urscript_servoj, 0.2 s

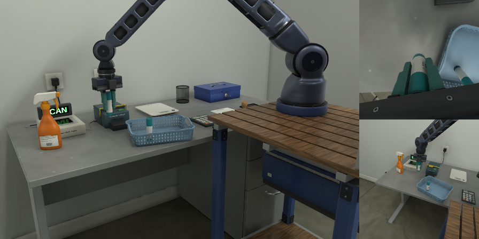R joints -55 43 6 91 -6 46 54, 545 600 147, 0 0 -100, 16 -99 0, 24. Camera -647 1028 464, 80 -52 -29, -54 -84 -1
servoj([-0.9623, 0.7516, 0.1039, 1.5910, -0.0961, 0.7997, 0.9488])
rq_move(199)

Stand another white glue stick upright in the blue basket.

servoj([-0.9103, 0.6668, 0.1289, 1.7547, -0.1164, 0.7234, 0.8466])
rq_move(254)
